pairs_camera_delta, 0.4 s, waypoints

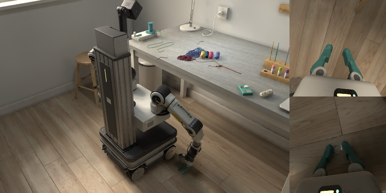R 263 526 1827, -50 86 5, -63 -40 67, 22. L -370 27 2226, -23 64 73, 72 -40 57, 27. Camera 1456, -3 -84 -54

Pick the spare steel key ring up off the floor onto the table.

R: position x=+1 y=+1 z=-2 rotation rx=+0.3 ry=-0.1 rz=-0.1 grip=+1 | L: position x=+0 y=+0 z=+0
